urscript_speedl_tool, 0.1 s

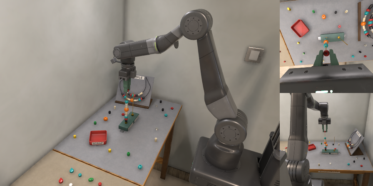R -43 495 978, 0 100 0, 40 0 92, 19. Base. Camera 748, 3 47 88, 100 -5 0

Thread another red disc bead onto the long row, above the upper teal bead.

speedl(in_tool([0.000, -0.001, 0.020, 0.00, 0.00, 0.00]), a=5)
rq_move(218)
set_base([0.000, 0.000, 0.00])
